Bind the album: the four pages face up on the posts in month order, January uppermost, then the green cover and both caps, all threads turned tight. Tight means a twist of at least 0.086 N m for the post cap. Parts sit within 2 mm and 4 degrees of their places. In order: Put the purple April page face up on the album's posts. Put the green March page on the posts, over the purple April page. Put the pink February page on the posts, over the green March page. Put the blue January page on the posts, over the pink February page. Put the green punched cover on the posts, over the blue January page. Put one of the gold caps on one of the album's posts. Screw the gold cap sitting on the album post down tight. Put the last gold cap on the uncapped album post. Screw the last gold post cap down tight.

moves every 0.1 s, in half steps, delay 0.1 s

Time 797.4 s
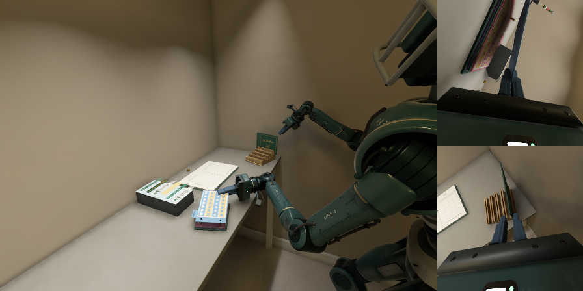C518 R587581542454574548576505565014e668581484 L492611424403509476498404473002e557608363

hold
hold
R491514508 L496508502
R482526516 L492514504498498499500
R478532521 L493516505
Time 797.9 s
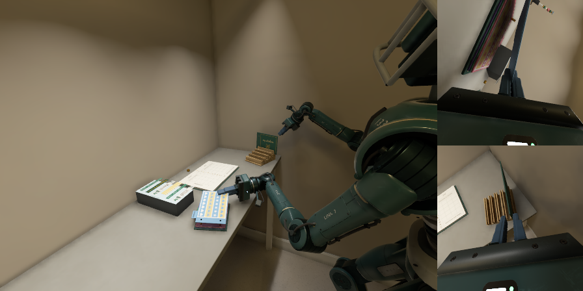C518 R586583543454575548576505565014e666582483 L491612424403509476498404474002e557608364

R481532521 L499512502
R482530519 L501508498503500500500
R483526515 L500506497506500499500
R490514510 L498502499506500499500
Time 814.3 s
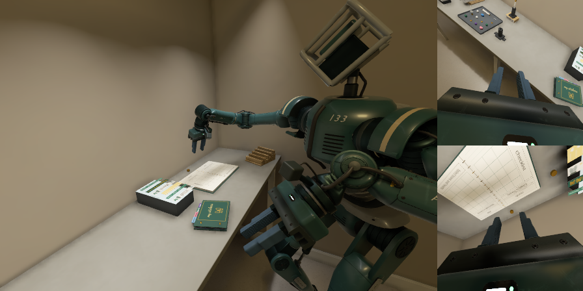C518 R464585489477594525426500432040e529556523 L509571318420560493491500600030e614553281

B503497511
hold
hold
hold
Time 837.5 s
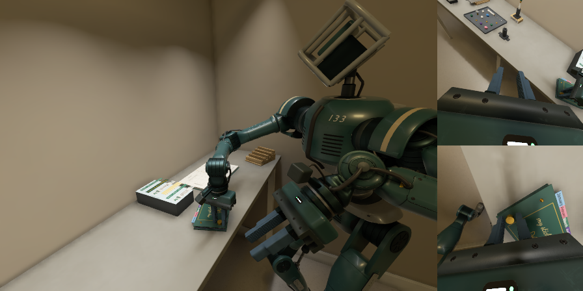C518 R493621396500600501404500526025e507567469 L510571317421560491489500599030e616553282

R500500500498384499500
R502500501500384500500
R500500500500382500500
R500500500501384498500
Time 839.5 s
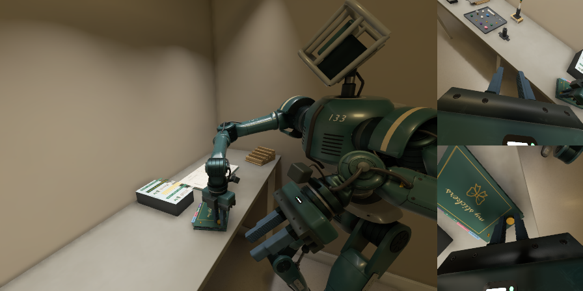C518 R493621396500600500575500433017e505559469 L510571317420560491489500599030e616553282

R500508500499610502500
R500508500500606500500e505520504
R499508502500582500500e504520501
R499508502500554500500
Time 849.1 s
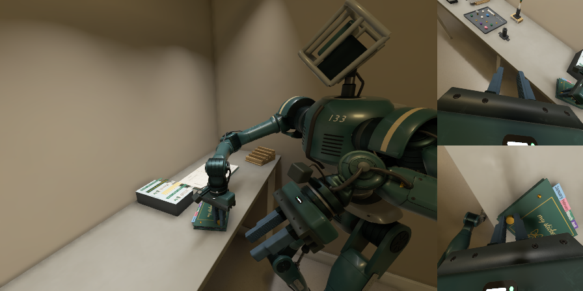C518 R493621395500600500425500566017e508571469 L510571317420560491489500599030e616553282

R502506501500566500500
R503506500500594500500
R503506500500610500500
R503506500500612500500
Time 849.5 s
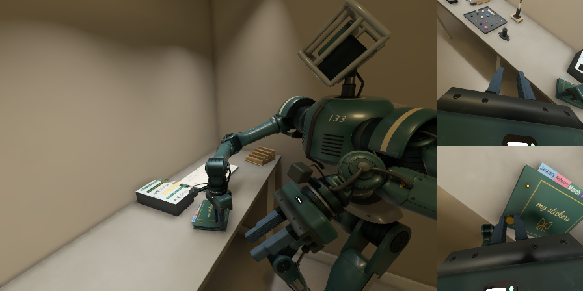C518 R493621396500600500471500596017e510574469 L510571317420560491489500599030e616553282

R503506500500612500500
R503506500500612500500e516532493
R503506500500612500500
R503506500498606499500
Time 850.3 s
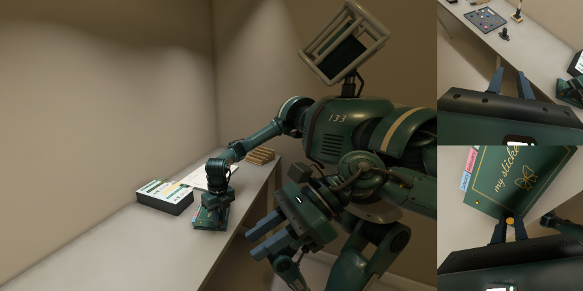C518 R493621396500600500585500553017e514582466 L510571317420560491489500599030e616553282

R501500498500520500500
R501498498500514500510
R501498498500478500508
R500498500500438500500
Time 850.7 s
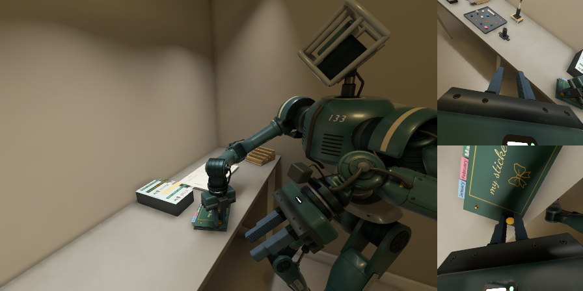C518 R493621396500600500589500545023e514582466 L510571316421560491489500599030e616553282

R499498502500408500500
R500500500500392497500
R500500500500386497500
R499500502500384500500
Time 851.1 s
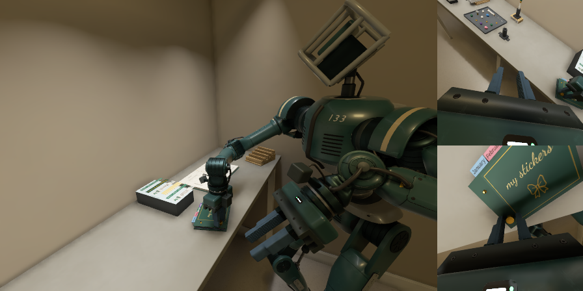C518 R493621395500600500540500592025e511577468 L510571317420560491489500599030e616553282

R500500500500384500500
R500500500500384500500
R500500500500384500500
R500500500500384500500
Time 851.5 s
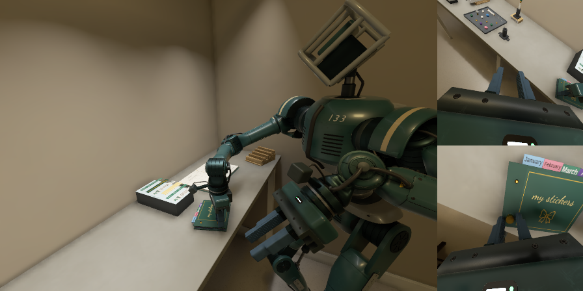C518 R493621396500600500457500590025e509572469 L510571316420560491489500599030e616553282

R500500500501382498500
R500500500500384497500
R499500502498384499500
R499500502500384500500e497492503
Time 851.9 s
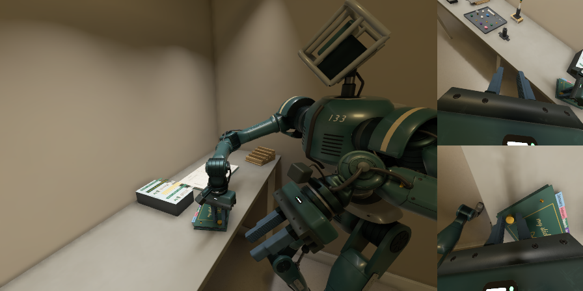C518 R493621395500600500404500526025e507567469 L510571316421560491489500599030e616553282

R500500500500384500500
R503502500501384498500
R500500500501382498500
R500498500498384499500
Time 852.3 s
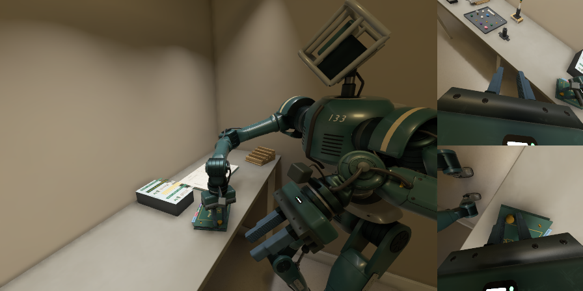C518 R493621396500600500417500444025e507565469 L510571317420560491489500599030e616553282

R500500500498384499500
R500500500500384500500
R500500500500384500500
R500500500501384498500
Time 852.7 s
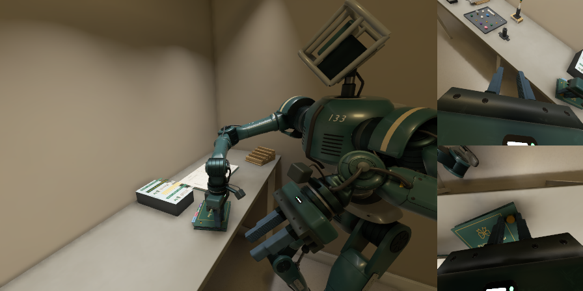C518 R493621396500600500488500401025e506562470 L510571317421560491489500599030e616553282

R499500502501382498500
R500500500500386500500
R500500500498400499500
R500500500500416500500
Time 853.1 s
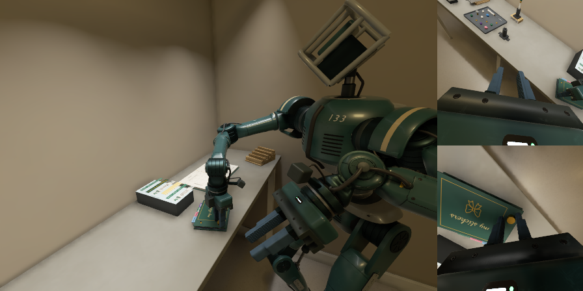C518 R493621396500600500566500425025e505559469 L510571317421560491489500599030e616553282

R500500500500450500500
hold
hold
hold
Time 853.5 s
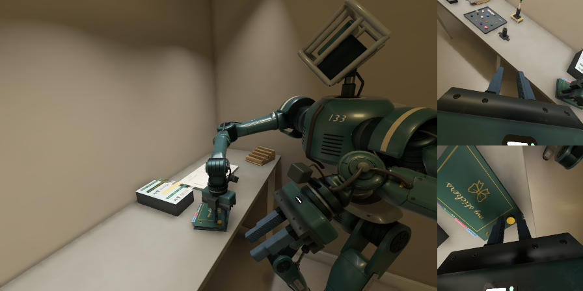C518 R493621395500600500585500448025e505558469 L510571317421560491489500599030e616553282

R500500500500516500475
R500502500500536500500
R500504500500568500500
R500508500500596500500
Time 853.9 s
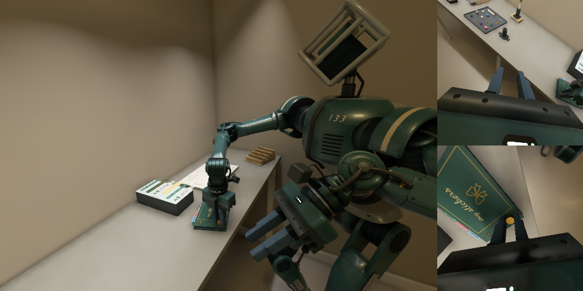C518 R493621395500600500575500433017e505559469 L510571317420560491489500599030e616553282

R499508502500612500500
R499508502500614500500
R499508502502612501500
R499508502502614501500
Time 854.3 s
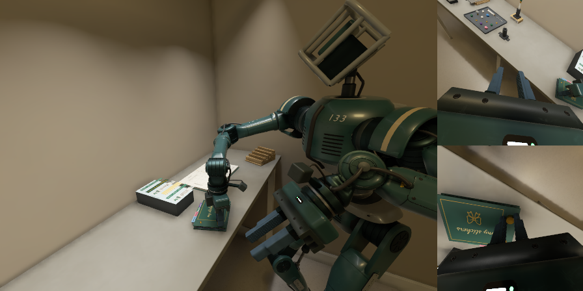C518 R493621395500600499504499400017e506561469 L510571316420560491489500599030e616553282

R499508502500616500500
R499508502500616500500
R500508503500614500500e507524501
R500508503500614500500
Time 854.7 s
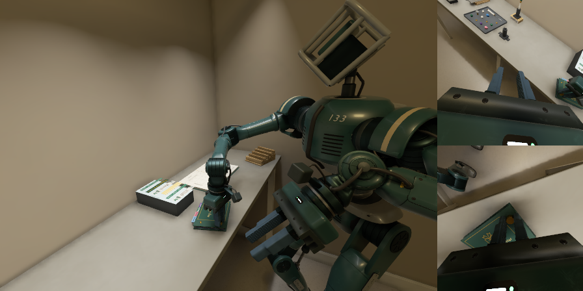C518 R493621395500600499429499430017e507565469 L510571317420560491489500599030e616553282

R500508503500614500500
R500508503503610500500
R502508504503598500500
R502508504501584498500
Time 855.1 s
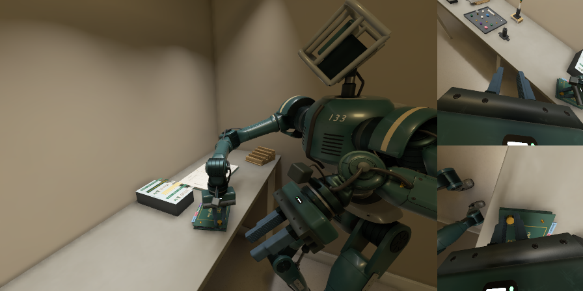C518 R493621395500600500400500503017e508568469 L510571317420560491489500599030e616553282

R502508504500566500500
R502508504500552500500
R502508504501544498500
R503508503501542498500
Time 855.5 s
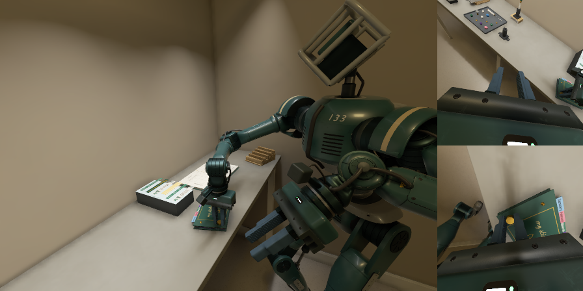C518 R493621395499600499412500547017e508570469 L510571316420560491489500599030e616553282

R503508503501542498500
R503508503501544498500
R503508503501544498500
R503508503501542498500
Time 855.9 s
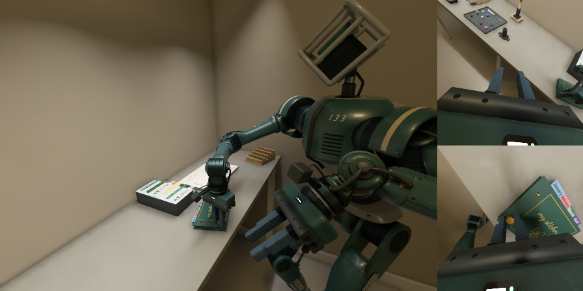C518 R493621395500600499431500572017e509571469 L510571316420560491489500599030e616553282

R503508503501542498500
R502508501501540498500
R502508501501532498500
R502508501500520500500
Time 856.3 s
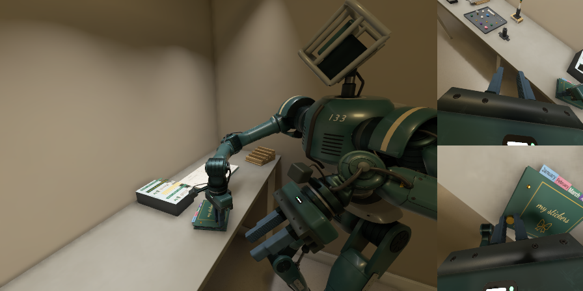C518 R493621395500600500454500589017e509573469 L510571317420560491489500599030e616553282

R503508500500514500500
R503508500501514498500
R503508500501514498500
R503508500500516500500
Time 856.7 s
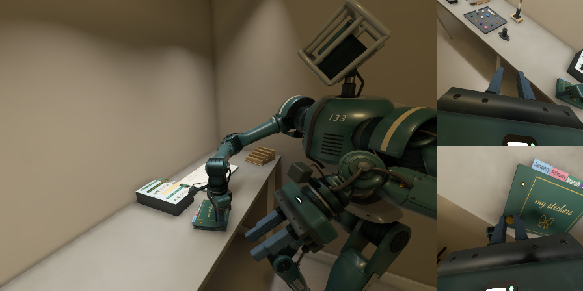C518 R493621395500600500465500594017e510573468 L510571317420560491489500599030e616553282

R503508500500526500500
R503508500500536500500
R503508500501540498500
R503508500500540497500
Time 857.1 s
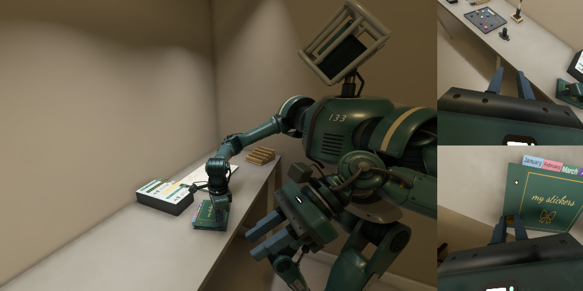C518 R493621396499600500486500599017e510574468 L510571317420560491489500599030e616553282

R503508500498532499500
R503508500500522500500
R503508500500514500500
R503508500501514498500
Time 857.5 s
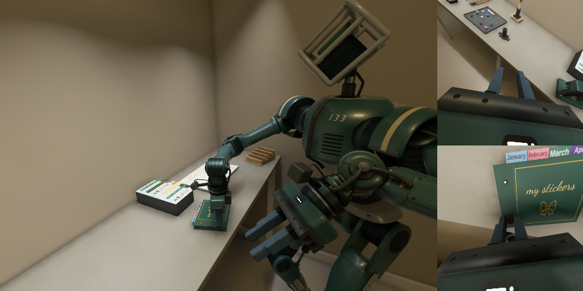C518 R493621396499600500507500600017e511575468 L510571317420560491489500599030e616553282

R503508500501514498500
R503508500500514500500
R503508500500514500500
R503508500498514499500
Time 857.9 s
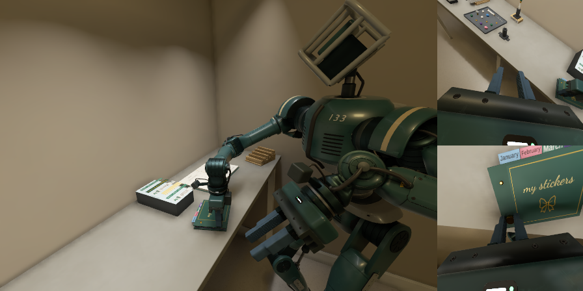C518 R493621396499600500517500599017e511576468 L510571317420560491489500599030e616553282

R503508500500514497500
R500500500500500500500
hold
hold
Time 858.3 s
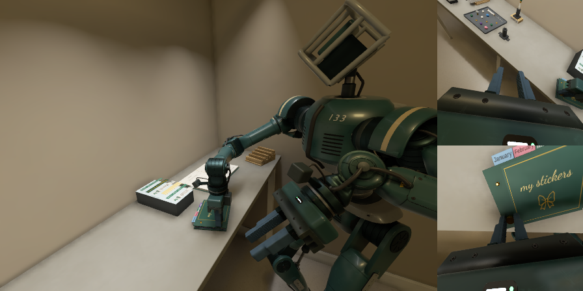C518 R493621396499600500521500598017e511576468 L510571316421560491489500599030e616553282

hold
hold
R500500500500500500510
R500500500500500500508
hold
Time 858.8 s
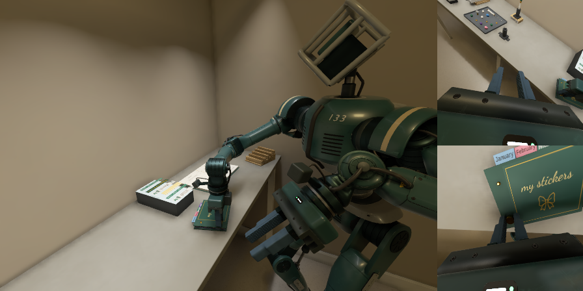C518 R493621396499600500521500598025e511576468 L510571317420560491489500599030e616553282

hold
hold
R500500500500488500500
R500498500501468498475
R500498500501468498500
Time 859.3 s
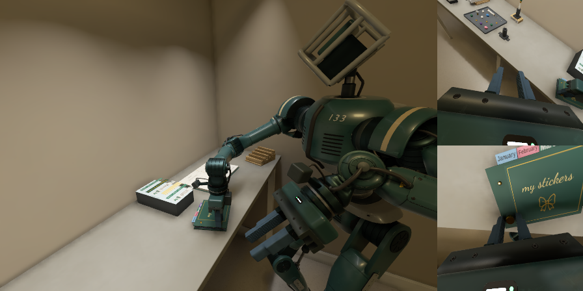C518 R493621396500600500511500599017e511575468 L510571317421560491489500599030e616553282

R500500497500484500500
hold
hold
R500500500
hold
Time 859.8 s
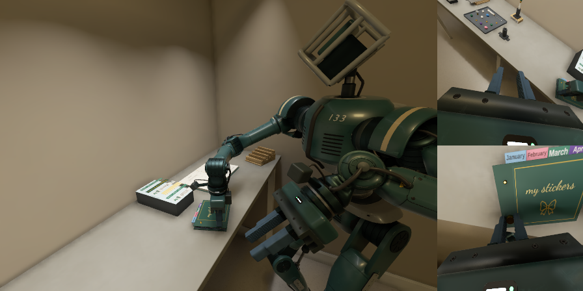C518 R493621395500600500504500600017e510575468 L510571317421560491489500599030e616553282

R500502500500504500500
R500506500500510500500
R500506500500520500500
R500506500500532500500
R500506500500536500500
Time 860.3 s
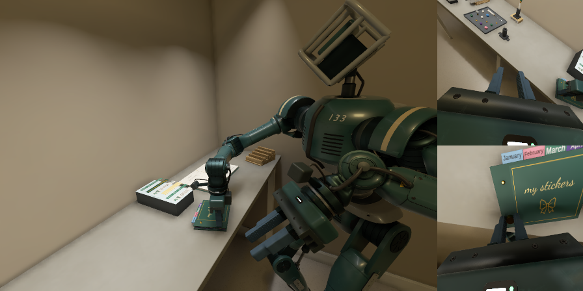C518 R493621395500600500514500599017e511576468 L510571317420560491489500599030e616553282

R500506500500532500500
R500506500500520500500
hold
hold
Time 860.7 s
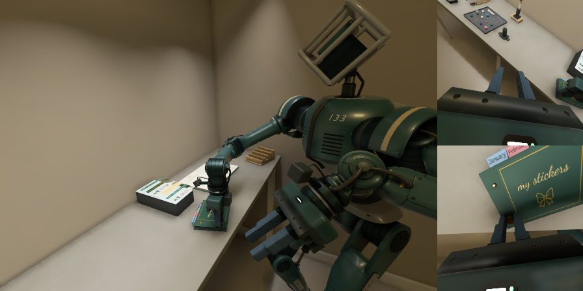C518 R493621396500600500532500595017e511576468 L510571317420560491489500599030e616553282

R500502500498502499513
R500494500
R500470500500502500500
R497444503500502500510e486468501
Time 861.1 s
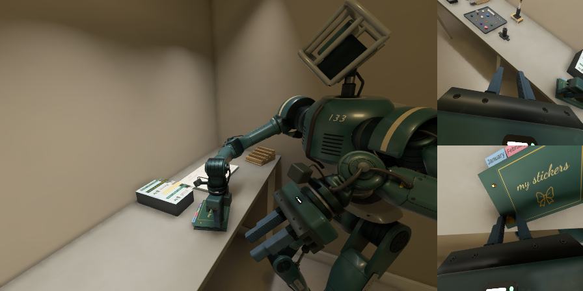C518 R493620396500600500532500595030e511576468 L510571316421560491489500599030e616553282

R487432516498510499500e478446521
R477434535495520496500e481450539
R461458558491534495500e495476560
R448482577488546496500
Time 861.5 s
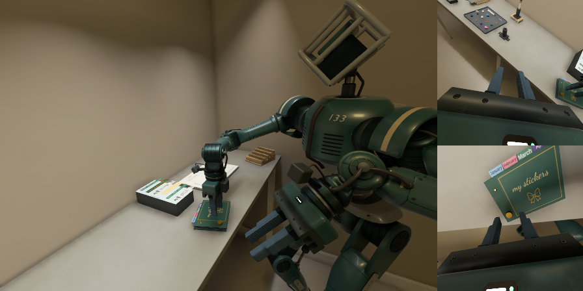C518 R489606400501600497542502591040e508567475 L510571316420560491489500599030e616553282

R441496586487552494500
R441500586486552491500
R437498588486552491500
R437498588487552494500
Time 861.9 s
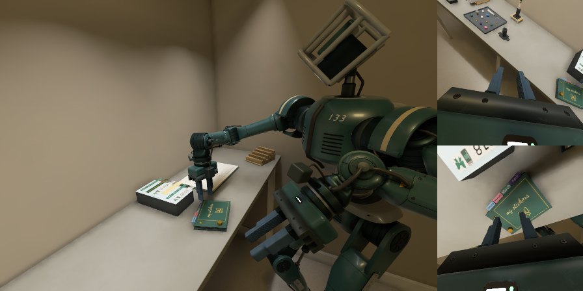C518 R477605419503599486573507568040e511567492 L510571317420560491489500599030e616552282

R437498588487552494500
R438498586487552494500
R437498588487552494500
R438498589488552493500
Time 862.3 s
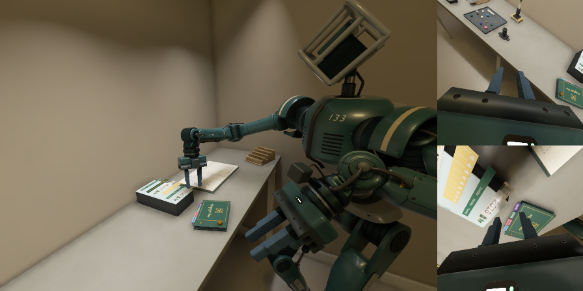C518 R463604438500597475593509534040e516567504 L510571316420560491489500599030e616552282

R437496588488552493500
R434496588487554494500
R437498588487552494500
R441500583488550496500
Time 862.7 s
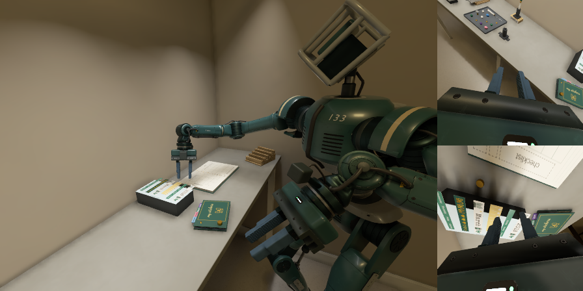C518 R448603459493593465599504490040e519565510 L510571317420560491489500599030e616552282

R445510568490544497500
R454526545493534497500
R467546515496520499500
R480558489498508499500
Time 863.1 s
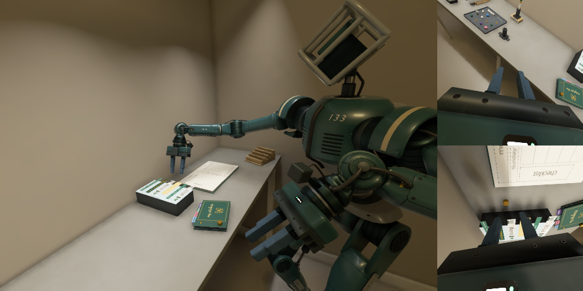C518 R439607469486591462594500466040e519566509 L510571317421560491489500599030e616552282

R489556481500502500500
R492544481
R496526489
R498514493
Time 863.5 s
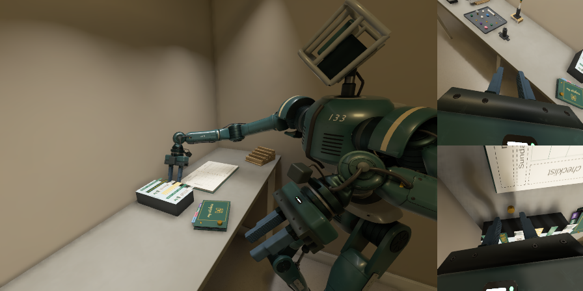C518 R436618466486591462593500464040e517569504 L510571317421560491489500599030e616552282

hold
hold
hold
R501512498
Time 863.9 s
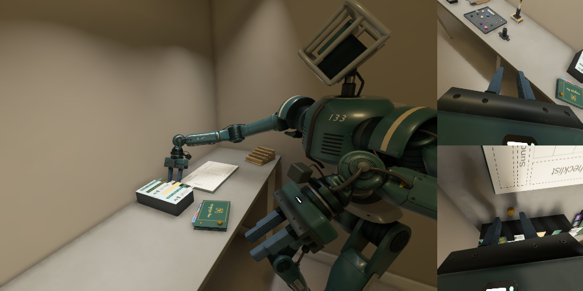C518 R436619465485591462593500464040e517569504 L510571317420560491489500599030e616552282

R502524494
R502528491
R499522492
R499514494
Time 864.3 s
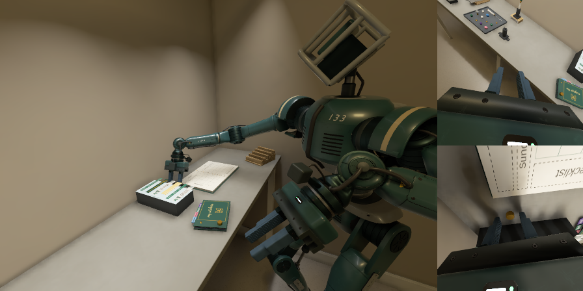C518 R436624464485591462593500464040e517571503 L510571317421560491489500599030e616552282

R500506497
hold
R500500500500500500460
hold
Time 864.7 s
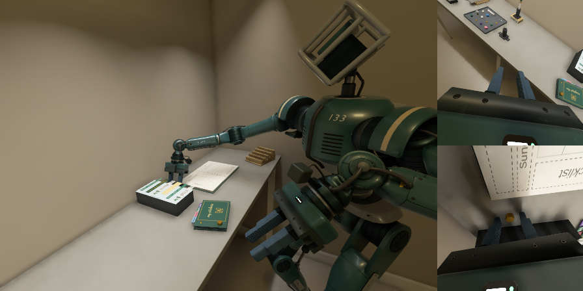C518 R436625464485591462593500464036e517572502 L510571317421560491489500599030e616552282

hold
hold
hold
hold
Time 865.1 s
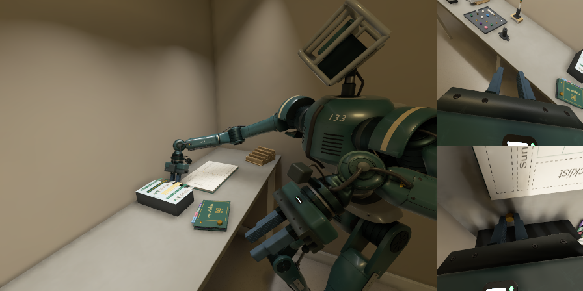C518 R436625464485591462593500464017e517572502 L510571317421560491489500599030e616552282

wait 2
R504474511
R508446522
R512422533
R515412535500496500500
R515424523502484507500
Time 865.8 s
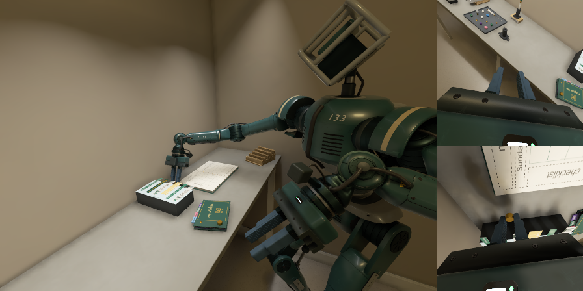C518 R438612469485591462593500464017e519566509 L510571317420560491489500599030e616552282

R516448505506466512500
R517474488509450520500
R517490475513438526500
R519500467515426530500
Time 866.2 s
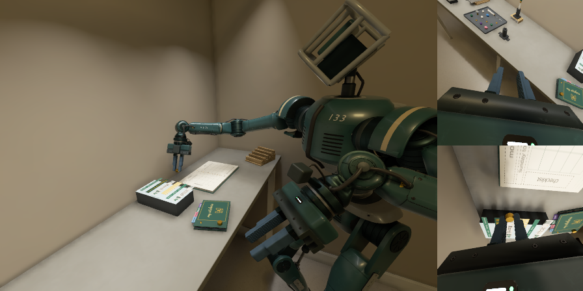C518 R442602469485592463599513492017e521564513 L510571316421560491489500599030e616552282

R520498462513420531500
R523496462514416534500
R522496464515416535500
R522496464515416535500
